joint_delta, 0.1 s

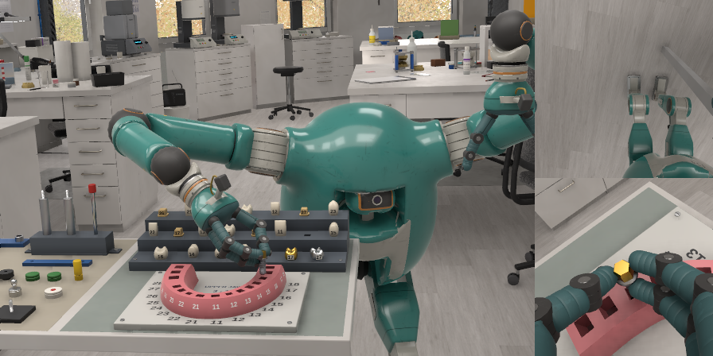R joints 134 103 -102 105 139 -37 58, 596 -265 90, 49 65 -58, 70 -69 -18, 7, tips 0 -13 145, 12 12 146, -12 11 146. L joints 140 70 -67 89 -66 115 -32, 499 199 208, 0 0 -100, 0 -100 0, 126, tips 0 75 145, 12 -74 147, -12 -74 147. Torso joints 314. Base. Camera 1867 -270 510, -97 2 -22, 3 100 -4

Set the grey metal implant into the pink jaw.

R500502500501500500500493t500505498i500495498m500495498 B500500500
